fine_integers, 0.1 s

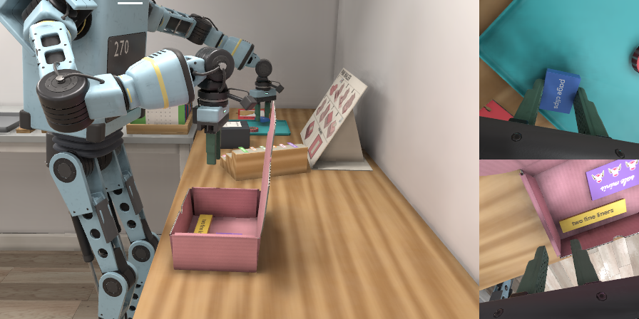R 422 -330 161, -1 0 -100, 1 -100 0, 30. L 391 622 33, 0 0 -100, -65 -76 0, 39. Base. Camera 680 -1335 494, -18 93 -31, 98 20 1
42208,-32952,16103,31370,89,-152,3029,39116,62185,3337,29462,-10824,-67,3893,0,0,0

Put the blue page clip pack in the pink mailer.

42175,-32977,16133,31363,87,-140,3029,39099,61896,8344,29438,-10813,-83,54,-4,-9,0
